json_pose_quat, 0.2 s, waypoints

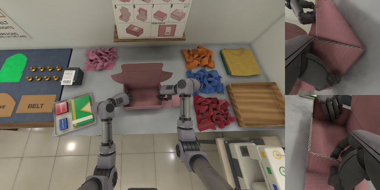R 467 -130 843, -22 12 -97, 38 93 3, 0, tips 13 38 108, 21 49 109, 5 46 61, -12 43 56, -28 39 49. L 483 117 826, 57 -1 -82, -13 99 -11, 17, tips 16 -34 124, 22 -65 124, 5 -67 124, -13 -68 122, -33 -69 109. Base. Head 0 69. Camera 217 0 1571, 36 0 -93, 0 -100 0
{"right": {"position": [0.467, -0.130, 0.843], "rotation": [0.120, -0.188, -0.974, -0.041], "gripper": 0.000, "thumb": [0.013, 0.038, 0.108], "index": [0.021, 0.049, 0.109], "middle": [0.005, 0.046, 0.061], "ring": [-0.012, 0.043, 0.056], "little": [-0.028, 0.039, 0.049]}, "left": {"position": [0.483, 0.117, 0.826], "rotation": [0.300, -0.079, 0.950, -0.031], "gripper": 0.017, "thumb": [0.016, -0.034, 0.124], "index": [0.022, -0.065, 0.124], "middle": [0.005, -0.067, 0.124], "ring": [-0.013, -0.068, 0.122], "little": [-0.033, -0.069, 0.109]}, "base": [0.000, 0.000, 0.000], "head": [0.000, 1.200]}

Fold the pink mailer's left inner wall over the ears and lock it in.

{"right": {"position": [0.461, -0.129, 0.834], "rotation": [0.138, -0.187, -0.972, -0.039], "thumb": [0.018, 0.055, 0.098], "index": [0.020, 0.034, 0.097], "middle": [0.005, 0.045, 0.063], "little": [-0.027, 0.039, 0.051]}, "left": {"position": [0.482, 0.117, 0.826], "rotation": [0.298, -0.079, 0.951, -0.031], "gripper": 0.016, "index": [0.022, -0.066, 0.124], "middle": [0.005, -0.068, 0.124], "ring": [-0.013, -0.067, 0.122], "little": [-0.032, -0.068, 0.109]}, "head": [-0.002, 1.200]}
